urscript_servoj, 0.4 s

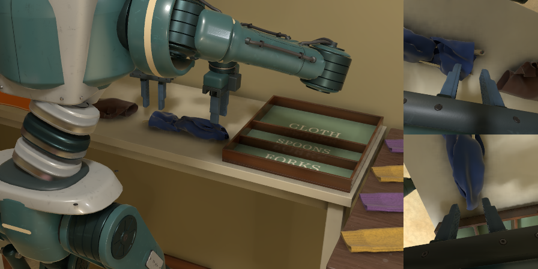R joints 58 52 -75 118 69 -87 -23, 378 -189 69, 0 5 -100, 100 -6 0, 38. L joints 77 14 -99 96 77 -80 -95, 397 -3 57, -1 1 -100, -3 100 1, 32. Torso joints 377. Base. Camera -886 -650 719, 82 33 -46, 38 -93 1
servoj([1.0151, 0.8993, -1.3125, 2.0573, 1.2057, -1.5197, -0.3963]) # right
rq_move(167) # right
servoj([1.3522, 0.2493, -1.7206, 1.6725, 1.3464, -1.4016, -1.6525]) # left
rq_move(181) # left
set_torso([0.377])
set_base([0.000, 0.000, 0.0000])

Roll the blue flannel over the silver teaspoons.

servoj([1.0017, 0.8787, -1.3442, 2.0453, 1.1529, -1.5377, -0.3780]) # right
rq_move(172) # right
set_base([0.000, 0.000, 0.0003])
